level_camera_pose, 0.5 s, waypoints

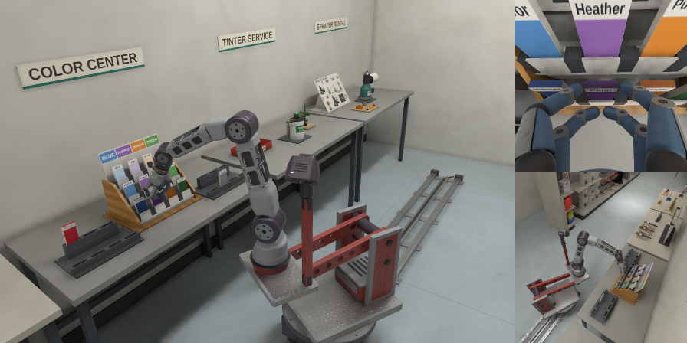R -512 782 1544, -37 88 28, 61 0 79, 52, tips 19 -34 146, 18 35 147, -18 10 141, -18 -10 141. Base. Camera 903, -2 41 91, 100 6 0
R372695636463588528561500579052t500500500i500500500m500500500r500500500 B500500500

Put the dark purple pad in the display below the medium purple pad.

R384679629458585532561500579078t500487501i500513500m500533506r500467506 B500500501
